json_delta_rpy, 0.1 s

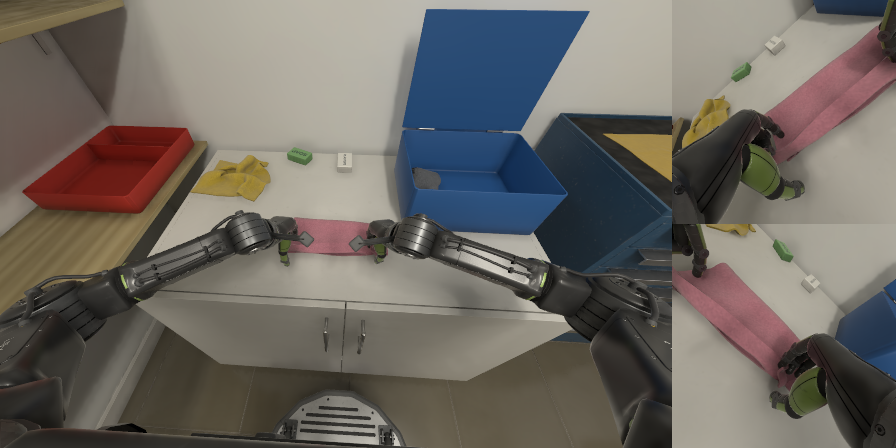R 491 -79 30, 1 5 -100, 98 21 2, 34, tips 14 23 124, 21 71 125, 4 71 126, -12 72 122, -27 74 109. L 491 144 31, 2 -5 -100, -99 10 -3, 47, tips 15 -4 124, 15 -89 126, 6 -43 74, -10 -40 66, -22 -39 60. Base. Head 3 49. Camera 101 4 583, 66 3 -75, 5 -100 0

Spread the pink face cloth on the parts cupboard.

{"left": {"position": {"x": 0.8, "y": -0.8, "z": -0.4}, "grip": 0.41, "thumb": {"thumb_x": 0.0, "thumb_y": -1.3, "thumb_z": 0.1}, "index": {"index_x": 0.0, "index_y": 1.6, "index_z": -0.1}}}
